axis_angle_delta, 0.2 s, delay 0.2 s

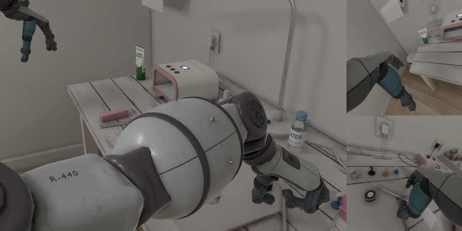R 470 -919 35, 18 2 -98, 10 -99 0, 28, tips 24 25 134, 25 91 135, 8 55 92. L 819 -61 180, 0 0 -100, -100 0 0, 119, tips 21 13 152, 30 -130 154, 6 -130 154. Camera -144 -888 524, 85 30 -44, 33 -94 1

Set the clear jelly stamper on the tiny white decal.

right position: 1.2 0.1 -1.1; gripper: 1.9; thumb: 0.0 0.8 0.0; index: 0.1 -0.7 0.0; middle: 0.0 0.0 0.0
left position: 0.0 0.0 0.0
